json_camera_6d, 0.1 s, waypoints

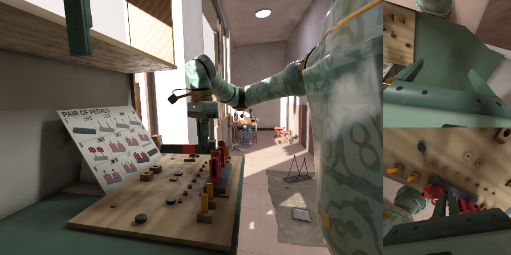R 35 44 618, 5 99 13, -41 -10 91, 8. L -129 -78 155, 5 99 13, -24 14 -96, 110. Base. Camera 1078, -5 -99 -13
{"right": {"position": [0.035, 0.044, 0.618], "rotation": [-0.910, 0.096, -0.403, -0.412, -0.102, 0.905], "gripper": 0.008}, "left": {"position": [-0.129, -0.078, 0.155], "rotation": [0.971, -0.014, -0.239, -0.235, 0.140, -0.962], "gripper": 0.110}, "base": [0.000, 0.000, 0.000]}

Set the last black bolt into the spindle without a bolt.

{"right": {"position": [0.048, 0.034, 0.609], "rotation": [-0.664, 0.129, -0.737, -0.746, -0.054, 0.663], "gripper": 0.007}, "left": {"position": [-0.129, -0.079, 0.155], "rotation": [0.971, -0.013, -0.239, -0.235, 0.140, -0.962], "gripper": 0.110}, "base": [0.000, 0.000, 0.001]}
